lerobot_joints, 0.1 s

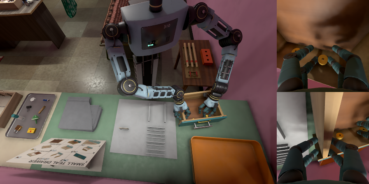R joints 65 7 -106 83 33 -59 23, 480 68 95, 48 17 -86, 18 94 28, 24, tips 18 -20 131, 19 21 131, -19 20 131, -19 -20 131. L joints 41 56 -76 89 62 -31 -61, 510 243 56, 41 -31 -86, 18 95 -26, 46, tips 19 31 131, 19 -31 131, -19 -19 134, -19 19 134. Torso joints 821. Base. Camera 652 -253 947, -47 9 -88, 30 95 -6
{"right_j1.pos": 64.7, "right_j2.pos": 7.4, "right_j3.pos": -106.3, "right_j4.pos": 82.9, "right_j5.pos": 33.3, "right_j6.pos": -59.3, "right_j7.pos": 23.1, "right_grip.pos": 22, "right_thumb_x.pos": 18.4, "right_thumb_y.pos": -19.5, "right_thumb_z.pos": 131.1, "right_index_x.pos": 18.6, "right_index_y.pos": 21.1, "right_index_z.pos": 130.6, "right_middle_x.pos": -18.6, "right_middle_y.pos": 20.2, "right_middle_z.pos": 130.9, "right_ring_x.pos": -18.6, "right_ring_y.pos": -20.2, "right_ring_z.pos": 131.0, "left_j1.pos": 40.9, "left_j2.pos": 55.6, "left_j3.pos": -76.5, "left_j4.pos": 88.6, "left_j5.pos": 62.3, "left_j6.pos": -31.3, "left_j7.pos": -61.0, "left_grip.pos": 41, "left_thumb_x.pos": 18.6, "left_thumb_y.pos": 30.9, "left_thumb_z.pos": 131.4, "left_index_x.pos": 18.6, "left_index_y.pos": -30.9, "left_index_z.pos": 131.2, "left_middle_x.pos": -18.6, "left_middle_y.pos": -19.1, "left_middle_z.pos": 133.9, "left_ring_x.pos": -18.6, "left_ring_y.pos": 19.5, "left_ring_z.pos": 134.2, "t1.pos": 821.2, "forward.pos": 0.0, "left.pos": 0.0, "turn_left.pos": 0.0}

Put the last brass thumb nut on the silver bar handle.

{"right_j1.pos": 64.7, "right_j2.pos": 7.5, "right_j3.pos": -106.3, "right_j4.pos": 82.9, "right_j5.pos": 33.3, "right_j6.pos": -59.3, "right_j7.pos": 23.1, "right_grip.pos": 15, "right_thumb_x.pos": 18.4, "right_thumb_y.pos": -14.6, "right_thumb_z.pos": 131.1, "right_index_x.pos": 18.6, "right_index_y.pos": 17.1, "right_index_z.pos": 130.6, "right_middle_x.pos": -18.6, "right_middle_y.pos": 15.4, "right_middle_z.pos": 130.9, "right_ring_x.pos": -18.6, "right_ring_y.pos": -15.3, "right_ring_z.pos": 131.0, "left_j1.pos": 40.5, "left_j2.pos": 54.8, "left_j3.pos": -76.6, "left_j4.pos": 87.3, "left_j5.pos": 62.4, "left_j6.pos": -30.6, "left_j7.pos": -61.5, "left_grip.pos": 41, "left_thumb_x.pos": 18.6, "left_thumb_y.pos": 31.0, "left_thumb_z.pos": 131.4, "left_index_x.pos": 18.6, "left_index_y.pos": -31.8, "left_index_z.pos": 131.3, "left_middle_x.pos": -18.6, "left_middle_y.pos": -6.3, "left_middle_z.pos": 130.0, "left_ring_x.pos": -18.6, "left_ring_y.pos": 6.9, "left_ring_z.pos": 130.7, "t1.pos": 821.3, "forward.pos": 0.1, "left.pos": 0.1, "turn_left.pos": 0.0}
